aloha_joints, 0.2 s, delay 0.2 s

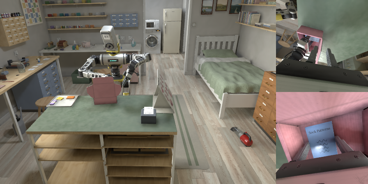R joints 80 17 -90 87 -112 81 -114, 503 -20 841, 24 2 -97, 10 -100 0, 85. L joints 108 32 -105 64 -49 76 -57, 566 133 1021, 2 -50 -87, 99 10 -3, 30. Torso joints 360. Base. Camera 2218 257 1704, -91 0 -42, 2 100 -3
[1.878, 0.559, -1.835, 1.113, -0.850, 1.324, -0.990, 0.27, 1.401, 0.290, -1.574, 1.511, -1.957, 1.408, -1.987, 0.77, 0.360, 0.000, 0.000, 0.000]

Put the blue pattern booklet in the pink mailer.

[1.878, 0.558, -1.835, 1.112, -0.850, 1.324, -0.990, 0.27, 1.395, 0.289, -1.580, 1.509, -1.965, 1.401, -1.985, 0.91, 0.360, 0.000, 0.000, 0.000]
